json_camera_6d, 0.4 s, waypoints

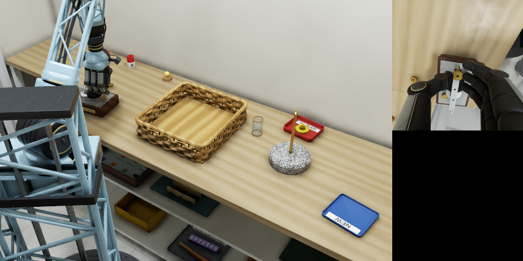R -395 -186 1867, 2 80 60, -35 57 -74, 20, tips 0 -22 176, 30 19 178, 0 21 179, -30 21 178. Base. Camera 1887, -2 -80 -60
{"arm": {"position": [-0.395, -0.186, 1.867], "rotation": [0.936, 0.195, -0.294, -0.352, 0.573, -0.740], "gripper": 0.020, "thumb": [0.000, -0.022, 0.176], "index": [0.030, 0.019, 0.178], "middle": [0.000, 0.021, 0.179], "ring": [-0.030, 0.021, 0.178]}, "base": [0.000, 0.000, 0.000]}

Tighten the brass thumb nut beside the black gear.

{"arm": {"position": [-0.395, -0.185, 1.868], "rotation": [0.863, 0.289, -0.414, -0.505, 0.532, -0.680], "gripper": 0.005, "thumb": [0.000, -0.016, 0.173], "index": [0.030, 0.016, 0.177], "middle": [0.000, 0.016, 0.176], "ring": [-0.030, 0.019, 0.177]}, "base": [0.000, 0.000, 0.000]}
